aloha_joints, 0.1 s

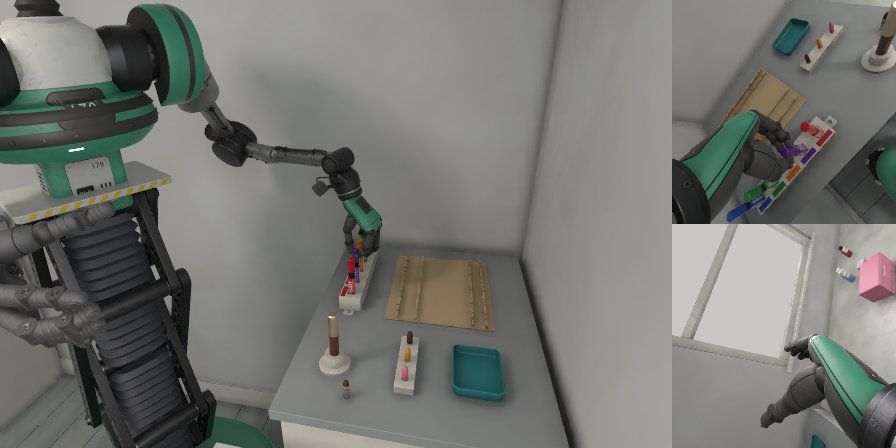R joints 0 0 4 121 36 -40 80, 536 -148 435, 59 79 17, 79 -53 -31, 96, tips 15 -12 123, 21 106 124, 4 106 125, -13 107 122, -28 104 102. L joints -24 31 22 108 34 -73 7, 308 447 113, -27 -6 -96, -93 -24 28, 8, tips 16 -36 123, 24 -58 125, 5 -60 124, -10 -40 60, -21 -39 54. Torso joints 446. Base. Camera 931 -231 610, -65 64 -42, 71 70 -4
[-0.415, 0.549, 0.386, 1.892, 0.585, -1.270, 0.115, 0.08, 0.016, -0.036, 0.123, 0.024, -0.058, 0.125, 0.005, -0.060, 0.124, -0.010, -0.040, 0.060, -0.021, -0.039, 0.054, 0.001, -0.004, 0.067, 2.114, 0.629, -0.695, 1.395, 1.00, 0.015, -0.012, 0.123, 0.021, 0.106, 0.124, 0.004, 0.106, 0.125, -0.013, 0.107, 0.122, -0.028, 0.104, 0.102, 0.446, 0.000, 0.000, 0.000]

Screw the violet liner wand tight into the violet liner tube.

[-0.439, 0.705, 0.356, 1.812, 0.905, -1.209, -0.383, 0.00, 0.016, -0.055, 0.116, 0.022, -0.047, 0.121, 0.005, -0.050, 0.120, -0.010, -0.040, 0.057, -0.021, -0.040, 0.052, 0.001, -0.004, 0.067, 2.115, 0.628, -0.695, 1.396, 1.00, 0.015, -0.012, 0.123, 0.021, 0.106, 0.124, 0.004, 0.106, 0.125, -0.013, 0.107, 0.122, -0.028, 0.104, 0.102, 0.446, 0.000, 0.000, 0.000]
